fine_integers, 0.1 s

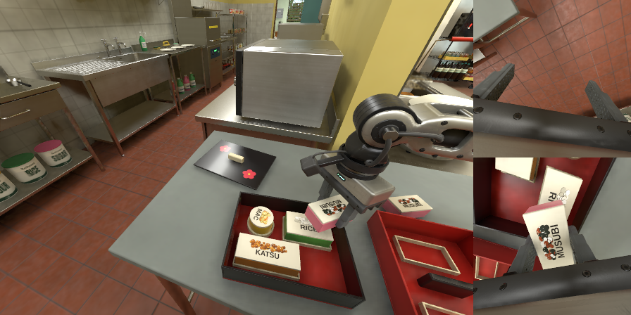R 331 -233 108, 0 0 -100, 98 22 0, 48. L 360 420 251, 0 0 -100, -43 90 0, 110. Base. Camera 126 -9 430, 78 -8 -62, -10 -99 0
33104,-23308,10761,-19582,-24538,19,4771,36002,41958,25069,6925,-30641,-26,11000,0,0,0

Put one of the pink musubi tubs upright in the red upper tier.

33108,-23305,10860,-19594,-24523,13,4376,35994,41956,25070,6923,-30642,-28,11000,0,0,-32
